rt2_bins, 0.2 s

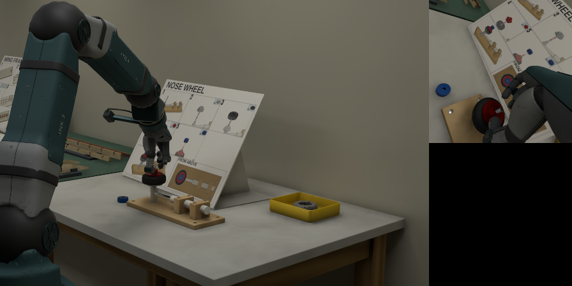R 530 333 933, 0 0 -100, 83 56 0, 24, tips 16 20 107, 16 74 108, 7 44 73. Base. Camera -364 -1057 1314, 60 78 -18, 80 -61 2

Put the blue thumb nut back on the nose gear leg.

0 128 128 131 128 128 128 193 128 128 128 128 128 128 128 128 128 128 128 128
